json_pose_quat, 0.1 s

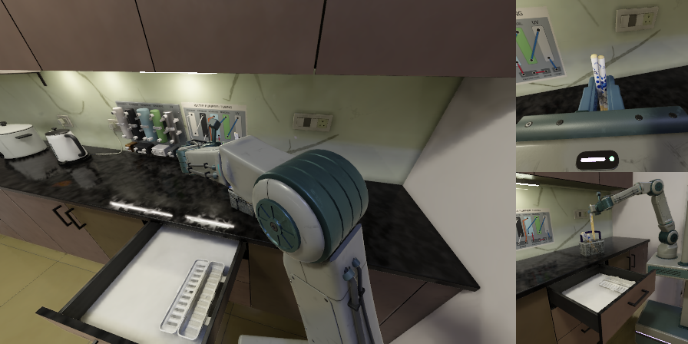R 600 263 1207, 89 -40 -20, -40 -92 6, 12. Base. Camera 13 156 1469, 84 6 -54, 7 -100 0
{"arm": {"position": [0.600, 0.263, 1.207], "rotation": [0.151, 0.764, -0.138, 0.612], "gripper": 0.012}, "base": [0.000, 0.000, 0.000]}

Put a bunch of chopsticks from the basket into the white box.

{"arm": {"position": [0.573, 0.275, 1.219], "rotation": [0.143, 0.810, -0.135, 0.552], "gripper": 0.009}}
